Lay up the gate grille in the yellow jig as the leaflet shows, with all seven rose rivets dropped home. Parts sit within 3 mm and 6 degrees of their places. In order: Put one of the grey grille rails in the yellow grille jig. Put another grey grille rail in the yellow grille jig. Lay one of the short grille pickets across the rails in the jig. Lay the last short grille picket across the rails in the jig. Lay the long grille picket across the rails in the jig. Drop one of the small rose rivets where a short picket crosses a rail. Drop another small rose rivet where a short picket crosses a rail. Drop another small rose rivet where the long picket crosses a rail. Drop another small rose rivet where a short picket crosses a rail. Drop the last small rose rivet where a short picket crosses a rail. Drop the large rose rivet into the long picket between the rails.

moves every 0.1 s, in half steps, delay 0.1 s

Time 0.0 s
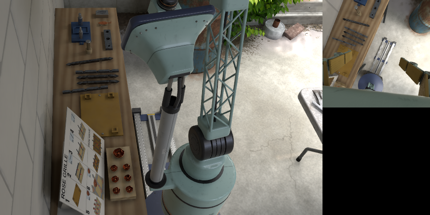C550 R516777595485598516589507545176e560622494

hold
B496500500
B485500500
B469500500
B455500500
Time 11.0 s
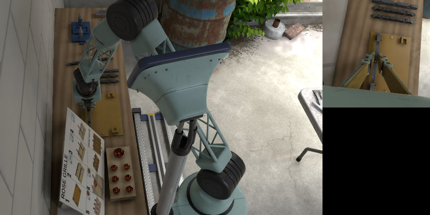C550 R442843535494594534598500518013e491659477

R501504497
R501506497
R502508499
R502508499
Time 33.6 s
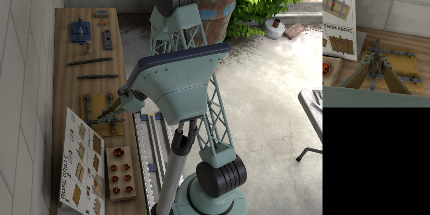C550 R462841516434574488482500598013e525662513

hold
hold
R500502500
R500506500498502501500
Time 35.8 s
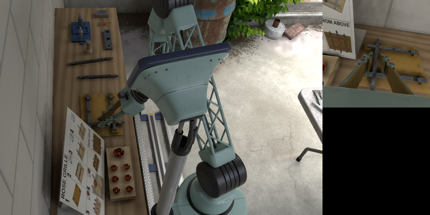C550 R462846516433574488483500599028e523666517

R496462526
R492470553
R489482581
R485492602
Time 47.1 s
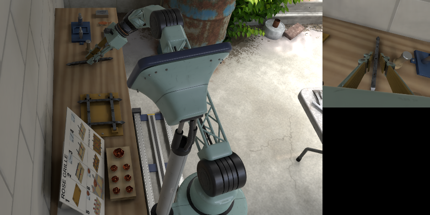C550 R433851629433570478469500595026e525724557

hold
hold
hold
hold
R500482500
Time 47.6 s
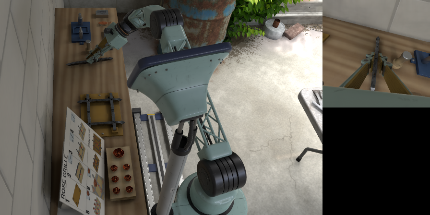C550 R433851629433570478469500595013e525724557

R501464497
R507440482
R513434460
R519446427499502498500
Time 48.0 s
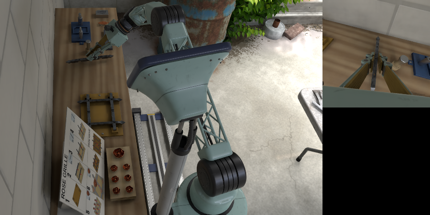C550 R433843627432570478469499595013e526718555

R525468402499502498500
R528488388497502499500
R532494386497502497500
R531498384496500495500
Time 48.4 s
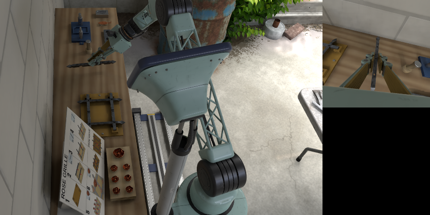C550 R439837607430570483474497597013e529697545

R528498383496500495500
R528498383495500498500
R528500383495500498500
R529500385495500498500
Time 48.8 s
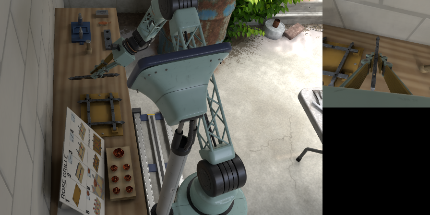C550 R445837583430570486478498598013e531681535

R529498385495502498500
R529498385497502497500
R529500385497500499500
R526502384497500499500
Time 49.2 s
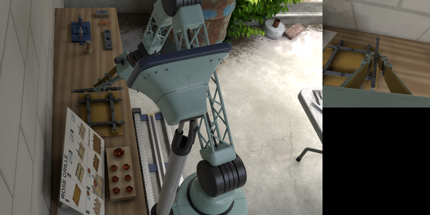C550 R452837560430571489482498598013e532671526

R527504386496500500500
R523508401
R519516422
R509520455
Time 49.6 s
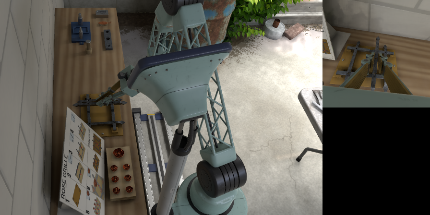C550 R458838539430571491485498599013e531664519

R503518481
R498514496
R498508501
hold
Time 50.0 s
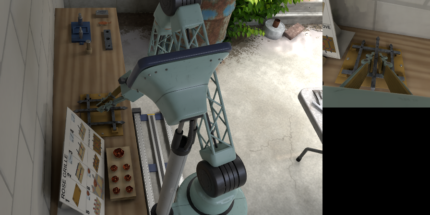C550 R459842534430570488482500598013e530667521

R500500500
hold
hold
hold
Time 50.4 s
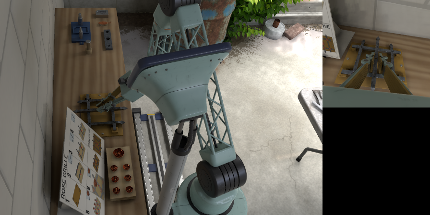C550 R459842534430571488483500599013e529667521

R500500500500502500500
R500504500
R500510500
R500514500
R500514500
